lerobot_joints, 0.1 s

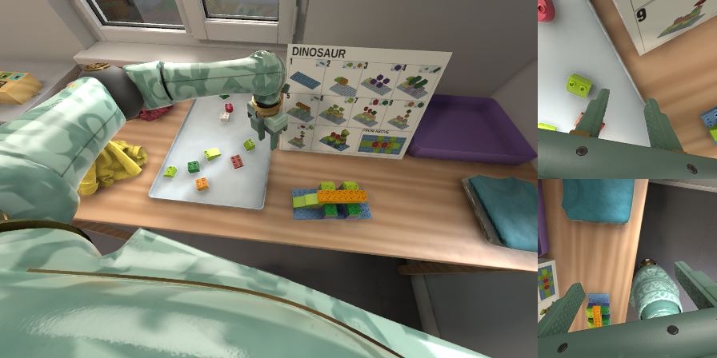R joints 164 77 -126 96 -136 149 -166, 417 -488 356, 0 0 -100, -85 -53 0, 110. L joints 87 32 -83 95 111 -108 -113, 529 140 77, 0 -1 -100, -49 -87 1, 44. Torso joints 233. Base. Camera 175 20 508, 46 15 -87, 31 -95 0
{"right_j1.pos": 164.1, "right_j2.pos": 77.0, "right_j3.pos": -125.5, "right_j4.pos": 95.8, "right_j5.pos": -136.3, "right_j6.pos": 149.2, "right_j7.pos": -165.7, "right_grip.pos": 100, "left_j1.pos": 86.7, "left_j2.pos": 32.1, "left_j3.pos": -83.4, "left_j4.pos": 94.9, "left_j5.pos": 110.9, "left_j6.pos": -107.6, "left_j7.pos": -112.7, "left_grip.pos": 40, "t1.pos": 232.6, "forward.pos": 0.0, "left.pos": 0.0, "turn_left.pos": 0.0}

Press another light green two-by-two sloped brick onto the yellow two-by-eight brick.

{"right_j1.pos": 164.0, "right_j2.pos": 77.0, "right_j3.pos": -125.5, "right_j4.pos": 95.8, "right_j5.pos": -136.3, "right_j6.pos": 149.2, "right_j7.pos": -165.7, "right_grip.pos": 100, "left_j1.pos": 83.6, "left_j2.pos": 37.2, "left_j3.pos": -80.2, "left_j4.pos": 93.2, "left_j5.pos": 109.3, "left_j6.pos": -107.4, "left_j7.pos": -129.6, "left_grip.pos": 40, "t1.pos": 232.6, "forward.pos": 0.0, "left.pos": 0.0, "turn_left.pos": 0.0}
